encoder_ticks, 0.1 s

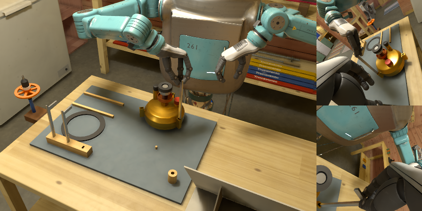R joints 97 36 -75 102 124 -69 -80, 433 -31 227, 26 36 -90, -72 69 6, 0, tips 15 36 124, 21 50 125, 4 52 124. L joints 100 57 -69 136 95 -70 20, 362 121 226, 0 0 -100, -47 88 0, 34, tips 15 -22 124, 21 -71 125, 4 -72 125. Torso joints 287. Base. Camera 1243 112 792, -75 -20 -64, -27 96 1
3157,2458,1199,3204,3463,1258,1134,0,15,36,124,21,50,125,4,52,124,3184,2696,1266,3591,3129,1250,2275,34,15,-22,124,21,-71,125,4,-72,125,287,0,0,2048

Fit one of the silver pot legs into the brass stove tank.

3154,2455,1199,3200,3463,1256,1127,0,20,54,117,20,39,121,4,47,122,3184,2696,1266,3591,3129,1250,2275,34,15,-22,124,21,-71,125,4,-72,125,287,0,0,2048
